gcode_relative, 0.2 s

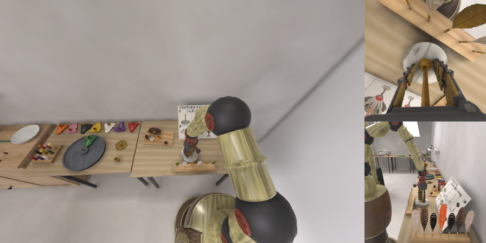R 448 217 51, 0 0 -100, -71 71 0, 54. Base. Camera 51 208 937, 61 11 -79, 17 -98 0

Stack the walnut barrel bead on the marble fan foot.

G91 G1 X0.0 Y0.0 Z0.0 A0.0 B0.0 C0.0 S57.8
